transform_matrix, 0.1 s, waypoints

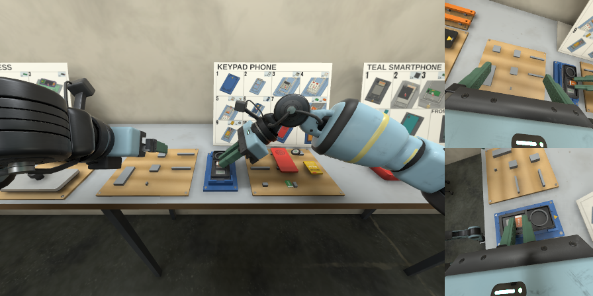R 585 -4 45, 1 72 -69, 100 -1 1, 14. L 550 200 109, 75 0 -67, 0 -100 1, 110. Base. Head 0 35. Camera 263 0 315, 82 0 -58, 0 -100 0
right matrix: 0.006 1.000 0.014 0.585 0.693 -0.015 0.721 -0.004 0.721 0.005 -0.693 0.045; gripper: 0.014
left matrix: 0.665 0.001 0.747 0.550 0.005 -1.000 -0.004 0.200 0.747 0.006 -0.665 0.109; gripper: 0.110
base: 0.000 0.000 0.000
head: 0.001 0.615

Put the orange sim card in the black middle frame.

right matrix: 0.003 1.000 0.009 0.585 0.683 -0.008 0.731 -0.004 0.731 0.004 -0.683 0.045; gripper: 0.022
left matrix: 0.665 0.001 0.747 0.550 0.005 -1.000 -0.004 0.199 0.747 0.006 -0.665 0.109
head: -0.001 0.616
